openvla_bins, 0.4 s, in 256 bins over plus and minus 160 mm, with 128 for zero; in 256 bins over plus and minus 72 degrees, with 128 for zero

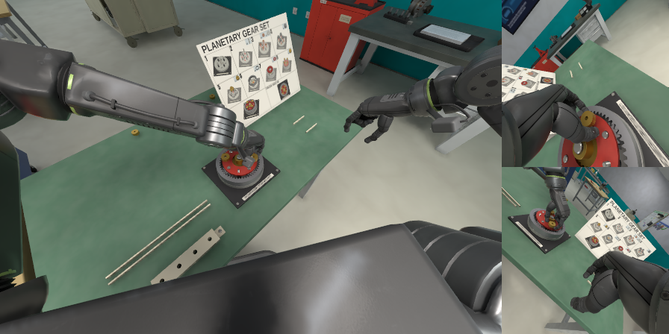R 266 -83 415, 0 54 84, -74 -57 36, 25, tips 12 13 105, 12 66 106, 5 36 62, -9 33 55, -18 33 50. L 8 -28 499, -1 56 83, -67 61 -42, 17, tips 13 -18 105, 13 -59 105, 6 -37 56, -8 -34 50, -19 -35 45. Base. Head -13 57. Camera 485, 0 -54 -84

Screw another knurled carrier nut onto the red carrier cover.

128 128 128 128 128 128 80 128 128 128 128 128 128 128 128 128 128 128 128 128 128 128 128 128 128 128 88 66 34 128 125 128 128 131 128 127 129 132 128 128 130 129 130 131 128 128 128 128 128
